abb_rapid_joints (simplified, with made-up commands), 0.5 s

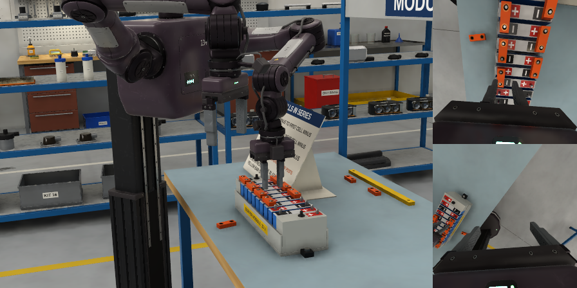R joints 153 54 -146 100 -85 31 121, 454 -380 365, 0 0 -100, 0 -100 0, 110. L joints 96 6 -108 99 -71 3 140, 388 -38 148, 0 0 -100, 68 73 0, 31. Torso joints 855. Base. Camera 1059 -1394 638, -51 82 -24, 85 52 -3
T_ROB_R: MoveAbsJ [152.7,54.0,-146.4,100.3,-84.7,30.9,120.6], v10, fine, tool0;
T_ROB_R: g_MoveTo 110.0;
T_ROB_L: MoveAbsJ [96.0,5.9,-108.2,99.4,-71.4,2.8,140.3], v10, fine, tool0;
T_ROB_L: g_MoveTo 30.8;
Set_torso [855.4];
Set_base [0.0,0.0,0.0];

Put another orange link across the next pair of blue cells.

T_ROB_R: MoveAbsJ [152.4,54.4,-146.6,100.6,-84.2,30.5,120.7], v10, fine, tool0;
T_ROB_L: MoveAbsJ [97.3,22.5,-114.4,98.4,-67.6,3.5,122.0], v300, fine, tool0;
T_ROB_L: g_MoveTo 37.8;
Set_torso [859.4];
Set_base [-0.1,-0.1,0.0];
